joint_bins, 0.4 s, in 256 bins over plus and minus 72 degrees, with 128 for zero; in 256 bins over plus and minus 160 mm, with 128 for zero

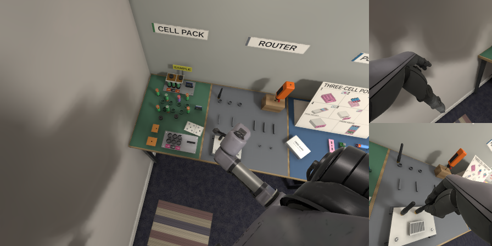R joints -28 2 106 -35 -77 93, 239 -384 127, 1 1 -100, 11 -99 -1, 2, tips 14 37 124, 21 53 126, 5 54 125, -12 43 56, -28 40 51. L joints -63 8 141 -16 -35 49, 195 293 269, 22 -20 -96, -89 -45 -11, 96, tips 15 12 123, 26 -105 124, 5 -106 125, -16 -106 122, -40 -102 103. Torso joints 675. Base. Camera 202 -37 960, 27 -24 -93, -66 -75 0

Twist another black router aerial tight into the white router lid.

148 130 116 144 83 180 0 126 119 131 129 134 130 128 131 130 128 128 128 128 128 128 128 128 128 128 128 129 255 128 128 128 128 128 128 128 128 128 128 128 128 128 128 128 128 128 128 128
